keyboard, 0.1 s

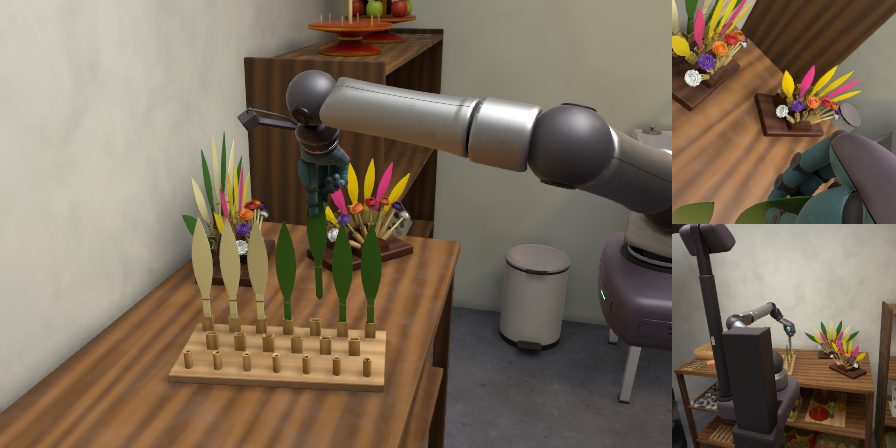R -37 368 1042, 0 100 0, 9 0 100, 0, tips 17 43 123, 22 56 123, 4 54 121, -10 40 67, -22 39 60. Base. Camera 619, 0 35 94, 100 1 0

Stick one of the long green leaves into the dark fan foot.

> d9 r10 w19
